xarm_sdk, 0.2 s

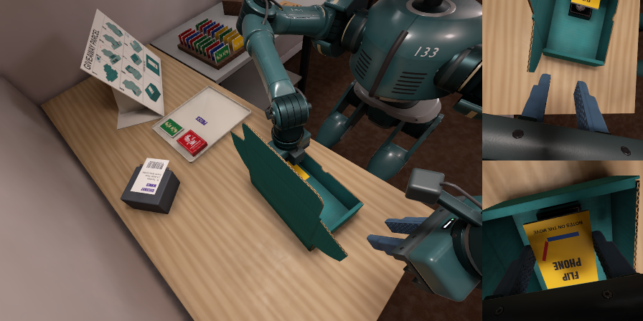R 491 -29 83, 0 0 -100, -99 11 0, 69. L 553 221 253, -5 -41 -91, -99 12 0, 30. Base. Camera 746 175 617, -29 -48 -83, -74 66 -12
right.set_servo_cartesian([490.9, -29.2, 83.3, -179.9, -0.1, -96.1])
right.set_gripper_position(532)
left.set_servo_cartesian([553.2, 221.0, 253.5, 179.7, -24.7, -96.7])
left.set_gripper_position(234)
base.move(0.0, 0.0, 0.0)

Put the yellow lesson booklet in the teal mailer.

right.set_servo_cartesian([491.6, -28.5, 50.3, -179.8, 0.0, -96.1])
right.set_gripper_position(456)
base.move(-0.1, 0.0, 0.0)
